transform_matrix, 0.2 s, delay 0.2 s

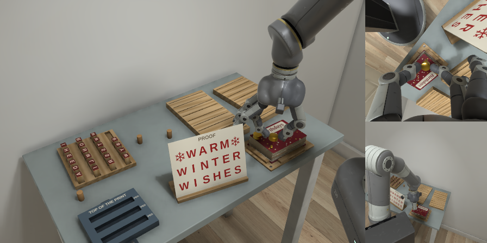R 246 -282 100, 0 0 -100, 97 -26 0, 21, tips 0 -25 175, 30 105 171, 0 20 177, -30 105 171. Base. Camera 445 464 692, 5 -80 -60, -100 -4 -2
matrix: 0.259 0.966 -0.001 0.246 0.966 -0.259 -0.001 -0.282 -0.002 0.000 -1.000 0.100; gripper: 0.021; thumb: 0.000 -0.025 0.175; index: 0.030 0.105 0.171; middle: 0.000 0.020 0.177; ring: -0.030 0.105 0.171
base: 0.000 0.000 0.000

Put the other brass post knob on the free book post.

matrix: 0.258 0.966 -0.001 0.247 0.966 -0.258 -0.002 -0.282 -0.002 0.000 -1.000 0.075; gripper: 0.006; thumb: 0.000 -0.020 0.174; index: 0.030 0.096 0.176; middle: 0.000 0.013 0.175; ring: -0.030 0.096 0.175
